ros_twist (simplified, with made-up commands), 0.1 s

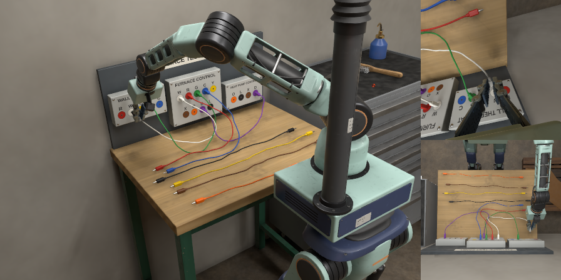R 672 306 167, 57 2 -82, -5 100 0, 11. Base. Camera -622 742 785, 77 -42 -48, -51 -86 -6

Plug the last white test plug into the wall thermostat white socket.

twist: {linear: {x: -0.002, y: -0.006, z: 0.007}, angular: {x: 0.03, y: -0.03, z: -0.07}}
gripper: {position: 0.000}
cmd_vel: {linear: {x: 0.000, y: 0.000}, angular: {z: 0.00}}
